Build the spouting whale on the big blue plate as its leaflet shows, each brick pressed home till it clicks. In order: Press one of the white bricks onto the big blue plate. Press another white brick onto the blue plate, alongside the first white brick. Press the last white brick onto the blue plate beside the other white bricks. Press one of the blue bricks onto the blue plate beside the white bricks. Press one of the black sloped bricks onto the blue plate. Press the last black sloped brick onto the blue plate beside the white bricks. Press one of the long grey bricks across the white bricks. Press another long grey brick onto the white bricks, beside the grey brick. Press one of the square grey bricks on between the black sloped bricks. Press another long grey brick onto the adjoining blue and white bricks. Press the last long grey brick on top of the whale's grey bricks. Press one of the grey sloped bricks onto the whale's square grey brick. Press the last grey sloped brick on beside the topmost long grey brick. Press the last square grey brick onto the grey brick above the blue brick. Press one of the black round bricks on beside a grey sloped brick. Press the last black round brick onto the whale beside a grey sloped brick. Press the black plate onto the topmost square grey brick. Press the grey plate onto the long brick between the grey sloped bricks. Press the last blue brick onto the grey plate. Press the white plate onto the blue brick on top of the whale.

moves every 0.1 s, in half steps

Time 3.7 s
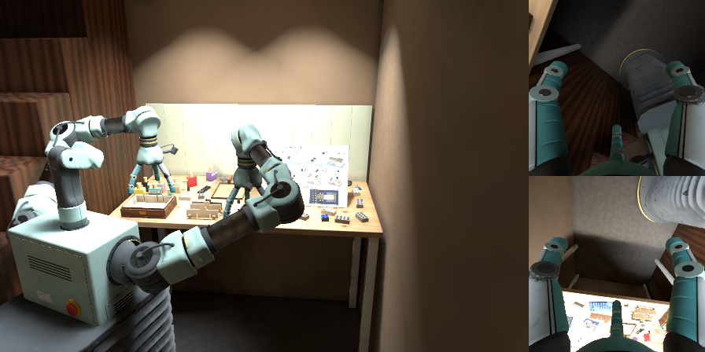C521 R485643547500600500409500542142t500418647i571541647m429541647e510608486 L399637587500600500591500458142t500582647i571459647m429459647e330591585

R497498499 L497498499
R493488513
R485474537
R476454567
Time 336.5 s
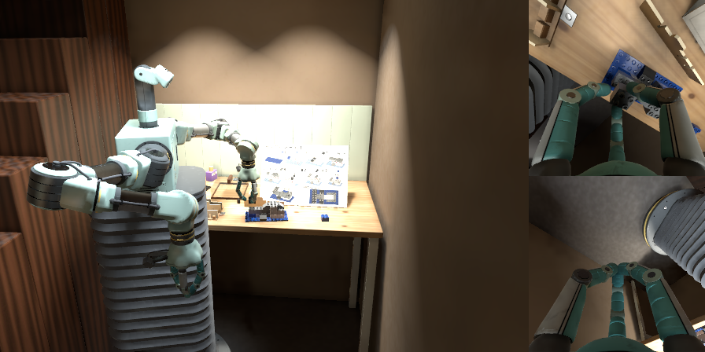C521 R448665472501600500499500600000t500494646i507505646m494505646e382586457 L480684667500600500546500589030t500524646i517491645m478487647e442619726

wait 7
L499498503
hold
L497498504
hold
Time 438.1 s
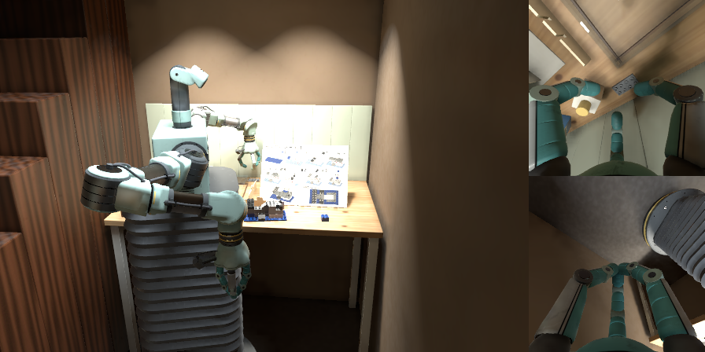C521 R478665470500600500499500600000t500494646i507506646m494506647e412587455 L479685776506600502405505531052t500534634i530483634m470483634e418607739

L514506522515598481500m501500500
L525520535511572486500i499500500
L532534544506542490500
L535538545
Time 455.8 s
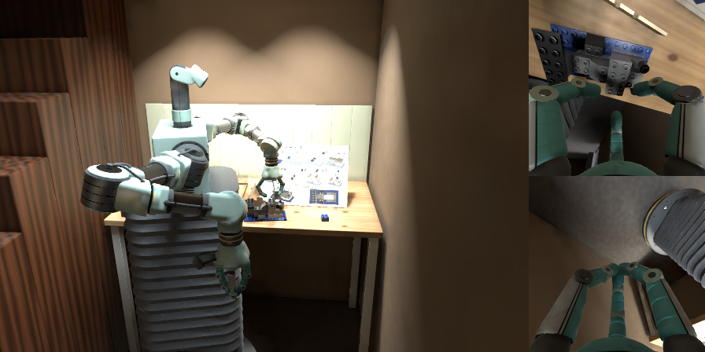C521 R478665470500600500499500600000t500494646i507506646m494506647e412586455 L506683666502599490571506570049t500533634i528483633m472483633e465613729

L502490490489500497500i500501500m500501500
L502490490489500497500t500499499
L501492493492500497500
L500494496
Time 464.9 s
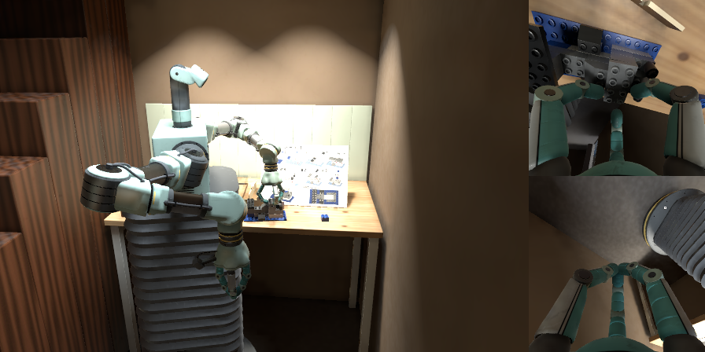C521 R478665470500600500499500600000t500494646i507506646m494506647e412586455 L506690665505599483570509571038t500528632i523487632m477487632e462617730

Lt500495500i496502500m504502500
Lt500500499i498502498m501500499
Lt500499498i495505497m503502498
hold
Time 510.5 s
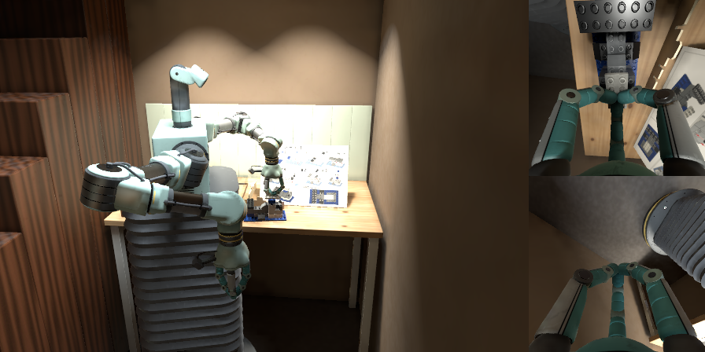C521 R478665470500600500499500600000t500494646i507506646m494506647e412586455 L505681669500600500448500586000t500509634i508496633m494497634e467612728

L496516500t500499499i499500499m502501499
L496520502t500497497i496502496m505503496
L498524501t500494496i492504494m509505494
L496528502t500487491i483509486m517510485
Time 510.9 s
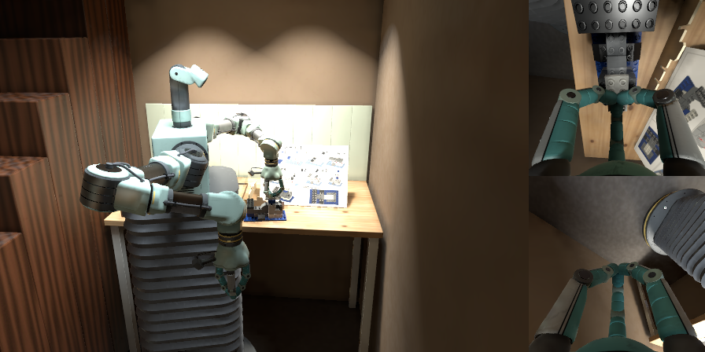C521 R478665470501600500499500600000t500494646i507506646m494506647e412586455 L505683669500600500448501586000t500507632i507497632m495497632e467613728

L496528502t500482486i477513478m523513477
L496530502m523513477
hold
L495530503m523513478
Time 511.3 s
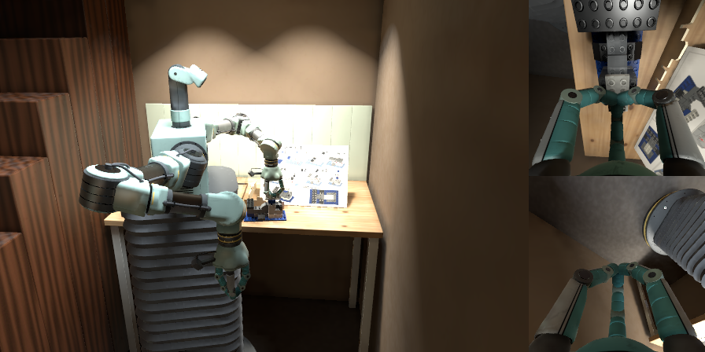C521 R478665470501600500499500600000t500494646i507506646m494506647e412586455 L505683669501600499448501586000t500507631i506497631m495498631e467613728

L495524503
L495512503
L495496503
L495476503
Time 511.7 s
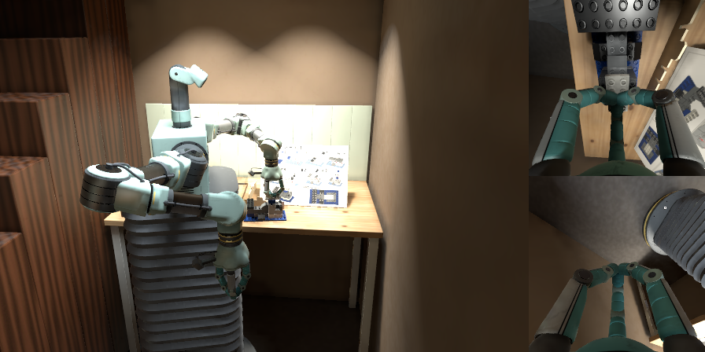C521 R478665470500600500499500600000t500494646i507506646m494506647e412586455 L505683669500600499448501586000t500506631i506497631m495497632e467613728

L496468502
L496468502i478512478
Lt500483486m523513476
hold
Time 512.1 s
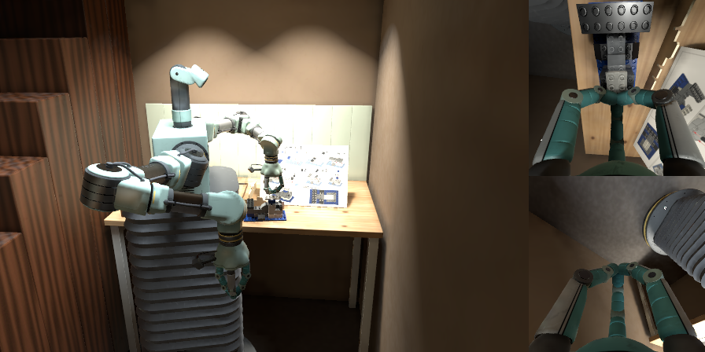C521 R478665470501600500499500600000t500494646i507506646m494506647e412586455 L505679669500600500448500586000t500506632i506498632m495498632e467611728

hold
hold
hold
Lt500487489i482510483m519511482
L498492501t500490493i485508487m516508486
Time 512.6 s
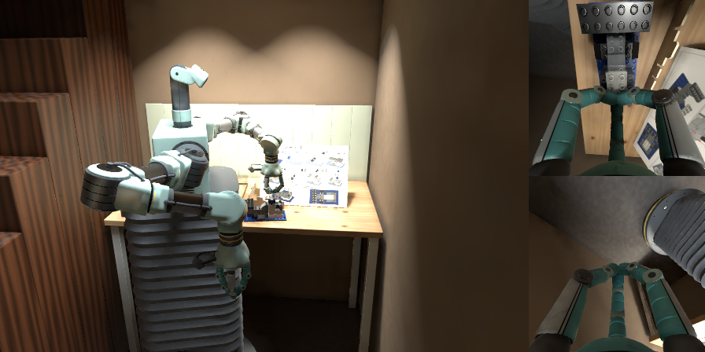C521 R478665470500600500499500600000t500494646i507506646m494506647e412586455 L505679670500600500448500586000t500506632i506498632m495498632e467611728

L498478501t500507506i502499503m499498503
L504466498500502500500t500529514i525486514m475484513
L514456497500504500500t500535513i533481513m466479513e513468495
L530456493500512500500t500528507i528484509e527468486
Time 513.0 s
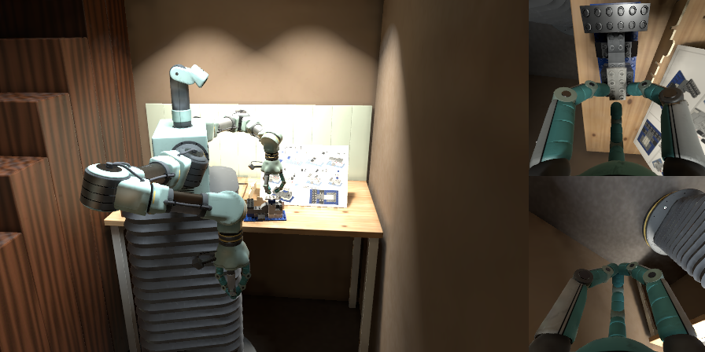C521 R478665470501600500499500600000t500494646i507506646m494506647e412586455 L505675669500600500449500586042t500531645i525487644m476485644e468609728

L547458491500522500500
L562464488500534500500t500504500i505496501m495497501
L570470486500544500500m498500500
L576474485500552500500t500501500i500499500
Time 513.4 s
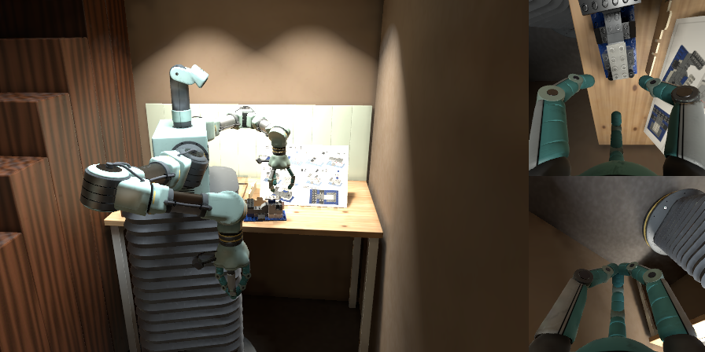C521 R478665470500600500499500600000t500494646i507506646m494506647e412586455 L515669668500600500463500593073t500544646i539478647m462477647e474604724

L576476485500556500500m500501500
L579474486499558498500t500500501i499500500
L578476484499560498500
L576476485501556497500
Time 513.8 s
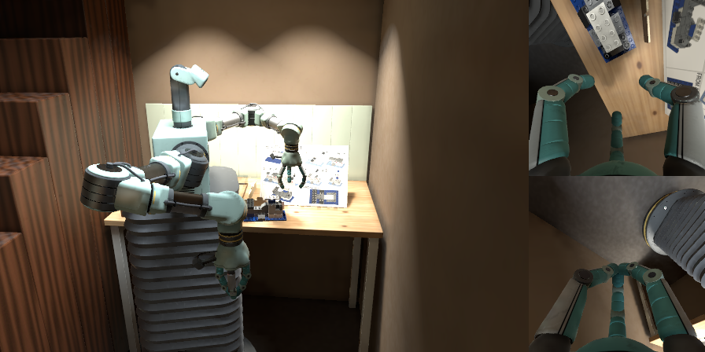C521 R478665470500600500499500600000t500494646i507506646m494506647e412586455 L528666665499600499495501600073t500544647i539478647m461478647e482600718

L571478485502552499500
L566478488502542499500
L557482488500534500500
L545490492499524498500
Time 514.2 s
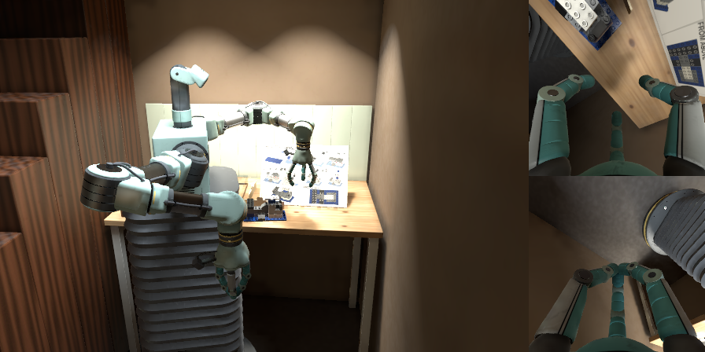C521 R478665470500600500499500600000t500494646i507506646m494506647e412586455 L539663663499600500521500598072t500544647i538478647m461478647e489596711

L534502496499516498500
L521512498
L511520499
L503518501
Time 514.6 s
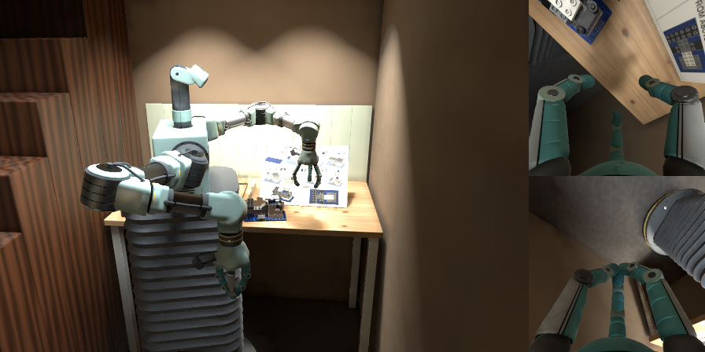C521 R478665470500600500499500600000t500494646i507506646m494506647e412586455 L544664662500600500528500596072t500544647i538478647m461478647e492597709

hold
hold
hold
hold
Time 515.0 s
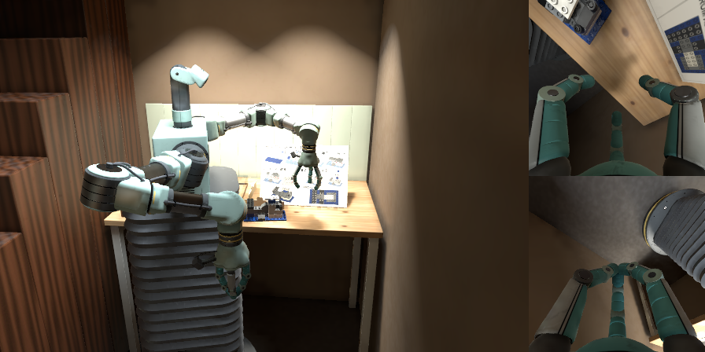C521 R478665470500600500499500600000t500494646i507506646m494506647e412586455 L544666662500600500528500596072t500544647i538478647m461478647e492598708

hold
L498498501
hold
hold
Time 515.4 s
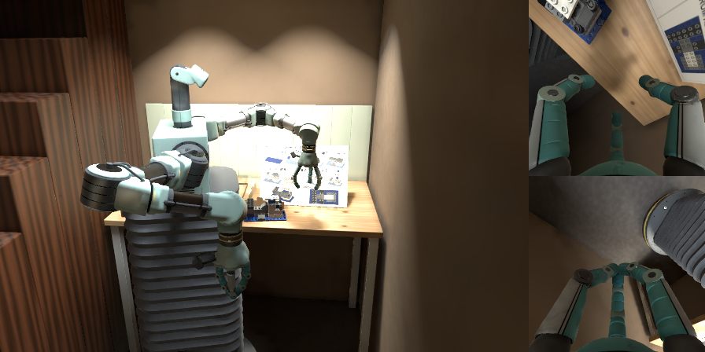C521 R478665470500600500499500600000t500494646i507506646m494506647e412586455 L544666662500600500527500596072t500544647i538478647m461478647e492598708

hold
hold
hold
hold
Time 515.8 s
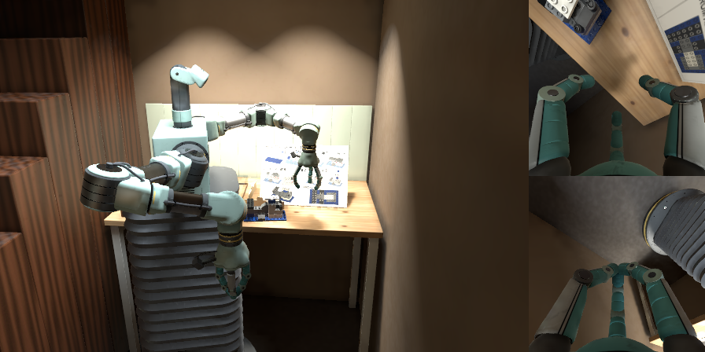C521 R478665470500600500499500600000t500494646i507506646m494506647e412586455 L544666662500600500527500596072t500544647i538478647m461478647e492598708

done
